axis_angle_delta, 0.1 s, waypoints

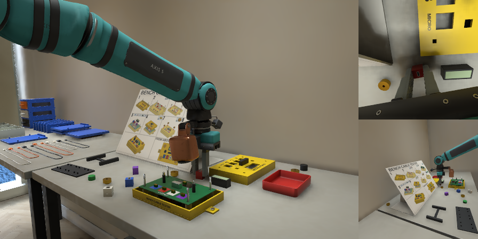R 676 74 24, 0 0 -100, 33 -94 0, 21. Camera 160 -493 281, 61 78 -13, 79 -62 -3

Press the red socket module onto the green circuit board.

position: 0.0 0.0 2.9; rotation: 0.08 -0.93 0.37 0.1; gripper: 1.0
